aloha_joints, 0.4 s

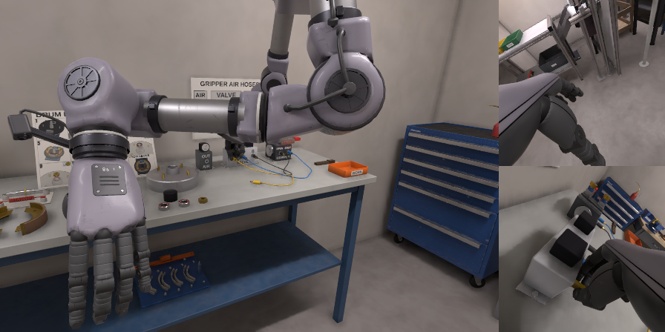R joints -2 23 59 2 -89 143, 219 -555 913, 0 0 -100, -86 -51 0, 11, tips 14 35 124, 22 61 126, 5 61 127, -12 43 56, -28 41 51. L joints -16 16 105 -13 -102 131, 285 450 1049, 21 0 -98, 58 -80 13, 96, tips 15 12 123, 26 -105 124, 5 -106 125, -16 -106 122, -40 -102 103. Torso joints 759. Base. Camera 79 724 1281, 5 -95 -30, -100 -6 3
[-0.272, 0.281, 1.838, -0.225, -1.776, 2.290, 1.00, 0.015, 0.012, 0.123, 0.026, -0.105, 0.124, 0.005, -0.106, 0.125, -0.016, -0.106, 0.122, -0.040, -0.102, 0.103, -0.036, 0.402, 1.033, 0.035, -1.545, 2.496, 0.11, 0.014, 0.035, 0.124, 0.022, 0.061, 0.126, 0.005, 0.061, 0.127, -0.012, 0.043, 0.056, -0.028, 0.041, 0.051, 0.759, 0.000, 0.000, 0.000]

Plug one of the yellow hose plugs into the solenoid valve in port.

[-0.273, 0.281, 1.838, -0.224, -1.776, 2.291, 1.00, 0.015, 0.012, 0.123, 0.026, -0.105, 0.124, 0.005, -0.106, 0.125, -0.016, -0.106, 0.122, -0.040, -0.102, 0.103, -0.085, 0.408, 1.130, 0.046, -1.594, 2.504, 0.22, 0.014, 0.028, 0.124, 0.023, 0.067, 0.125, 0.005, 0.068, 0.125, -0.012, 0.042, 0.059, -0.028, 0.040, 0.053, 0.759, 0.000, 0.000, 0.000]
